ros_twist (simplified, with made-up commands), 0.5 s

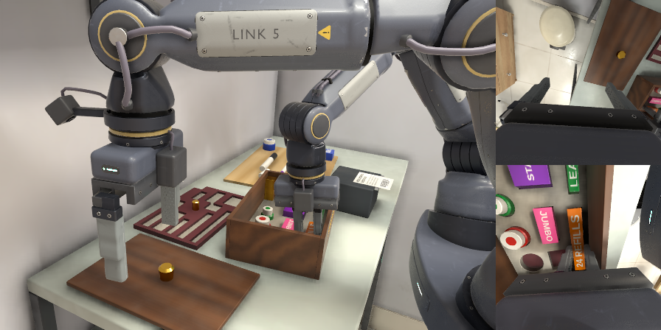R 394 83 41, -14 0 -99, -99 4 14, 21. L 562 379 177, 0 0 -100, 0 -100 0, 110. Base. Camera 361 717 416, 23 -91 -35, -96 -26 5

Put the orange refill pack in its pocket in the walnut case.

right_twist: {linear: {x: 0.000, y: 0.000, z: -0.001}, angular: {x: -0.01, y: -0.01, z: 0.00}}
right_gripper: {position: 0.036}
left_twist: {linear: {x: 0.000, y: 0.000, z: 0.000}, angular: {x: 0.00, y: 0.00, z: 0.00}}
left_gripper: {position: 0.110}
cmd_vel: {linear: {x: 0.000, y: 0.000}, angular: {z: 0.000}}
